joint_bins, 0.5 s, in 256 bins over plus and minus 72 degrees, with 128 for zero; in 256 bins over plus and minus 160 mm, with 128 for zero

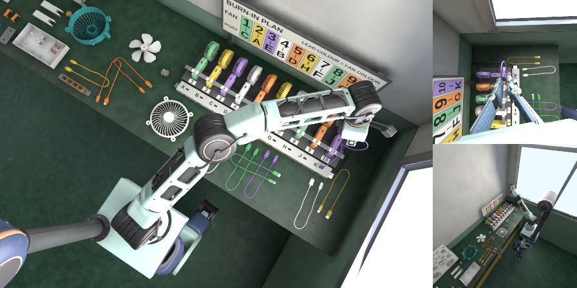R joints 11 53 -49 51 27 72 29, 589 -419 319, 6 -33 -94, -97 -25 3, 11. Torso joints 373. Base. Camera 200 -174 1232, 16 12 -98, 53 -85 -1

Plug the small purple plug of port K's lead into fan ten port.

122 159 117 109 122 115 176 0 128 128 128 128
